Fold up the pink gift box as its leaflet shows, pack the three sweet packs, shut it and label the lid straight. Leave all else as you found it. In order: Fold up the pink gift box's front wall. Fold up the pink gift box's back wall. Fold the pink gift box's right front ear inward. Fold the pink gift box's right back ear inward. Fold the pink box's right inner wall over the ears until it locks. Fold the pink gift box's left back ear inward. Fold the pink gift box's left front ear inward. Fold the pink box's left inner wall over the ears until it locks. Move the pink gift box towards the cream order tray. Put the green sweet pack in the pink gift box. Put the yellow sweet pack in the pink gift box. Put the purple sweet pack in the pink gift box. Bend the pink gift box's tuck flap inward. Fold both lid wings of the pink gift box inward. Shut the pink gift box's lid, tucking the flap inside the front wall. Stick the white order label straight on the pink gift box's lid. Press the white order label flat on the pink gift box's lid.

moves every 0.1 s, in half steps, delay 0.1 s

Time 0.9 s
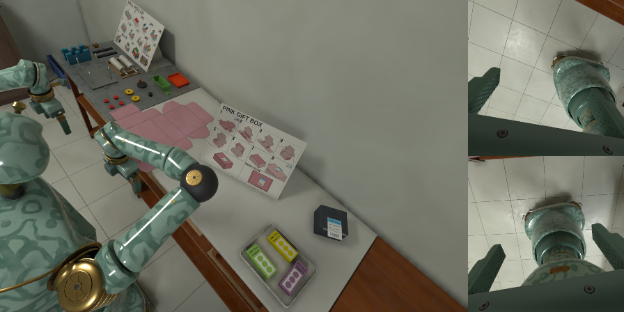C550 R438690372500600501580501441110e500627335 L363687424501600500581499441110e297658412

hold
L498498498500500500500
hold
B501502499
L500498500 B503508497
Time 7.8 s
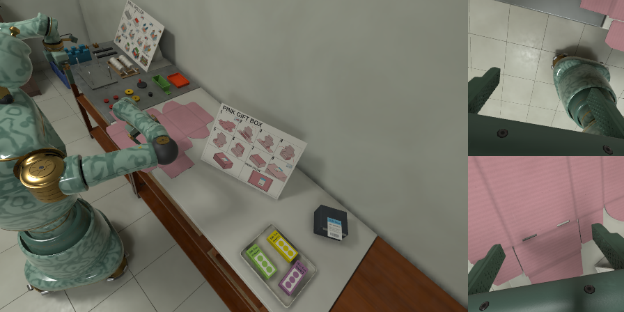C550 R440719453529591528566460563110e469659383 L340687500501600499569499428110e272659499

hold
L509502498497500497500
L530512494489498494500
L560524488480496489500e538520523
L594536483472496486500e563524532
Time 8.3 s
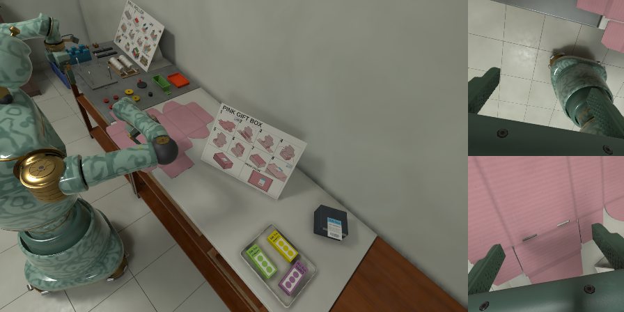C550 R440719453529591528566459563110e469659383 L342688499503600496569495428110e274660500

L624542478467496483500e580530538
L651552471465496480500e598532540
L669560467470494479500e613528535
L677564465480494479500e623518527
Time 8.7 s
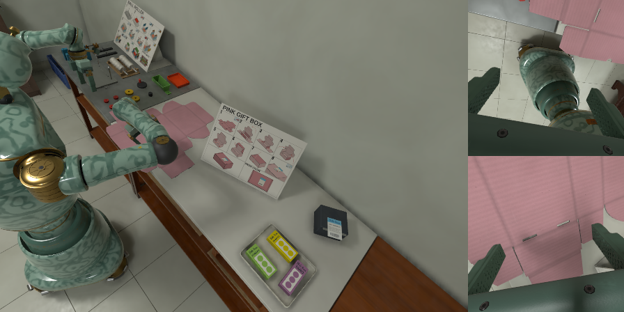C550 R440719453529591528566460563110e469659383 L367697495514595473570471434110e291666508

L674568464490496479500e625510517
L663570468500500482500e621500508
L644566476508502481500e611492499
L616556484512502482500e590488493
